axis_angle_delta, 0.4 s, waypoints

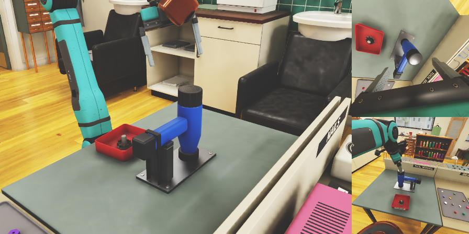R 448 -110 270, 35 -10 -93, 78 58 23, 110. Camera 870 -783 477, -48 77 -42, 85 53 1

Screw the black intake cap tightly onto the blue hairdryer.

position: -2.1 0.6 1.6; rotation: -0.46 -0.08 0.89 39.5
